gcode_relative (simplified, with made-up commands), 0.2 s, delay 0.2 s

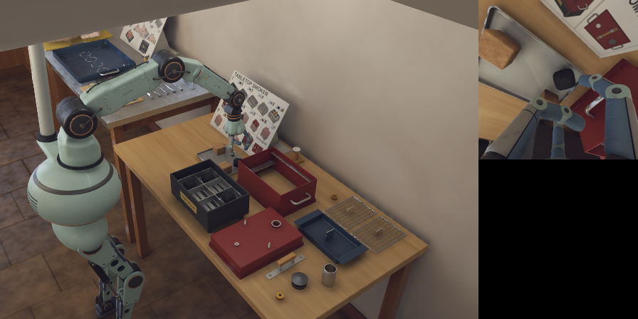R 628 -77 85, 0 -9 -100, 10 -99 9, 62, tips 0 28 102, 39 22 147, -39 22 146. Base. Camera -436 -1523 1301, 49 65 -58, 81 -59 2

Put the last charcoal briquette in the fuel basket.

G91 G1 X1.1 Y-0.2 Z-23.8 A-0.1 B-0.5 C0.0 S62.7
